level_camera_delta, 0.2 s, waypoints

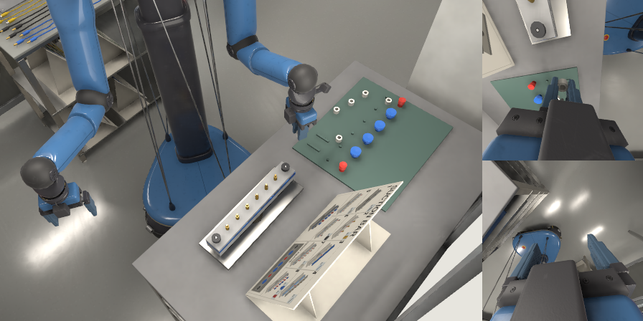R -500 1063 516, 0 100 0, -96 0 -27, 94. L 134 1056 774, 4 100 -4, -43 5 90, 20. Base. Camera 1207, -3 84 54, 100 4 0

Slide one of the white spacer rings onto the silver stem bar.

R500500500 L467500457499493502495 B500500500
